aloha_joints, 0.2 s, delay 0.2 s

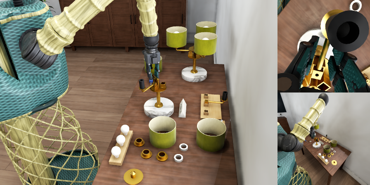R joints 132 23 21 118 -63 -36 -24, 640 -191 204, 0 0 -100, 99 -17 0, 30. Torso joints 689. Base. Camera 0 -1370 937, 35 77 -53, 89 -46 -7
[2.309, 0.404, 0.374, 2.065, -1.104, -0.623, -0.412, 0.27, 0.689, 0.000, 0.000, 0.000]

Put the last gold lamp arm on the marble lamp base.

[2.329, 0.414, 0.380, 2.069, -1.088, -0.641, -0.426, 0.27, 0.689, 0.000, 0.000, 0.000]
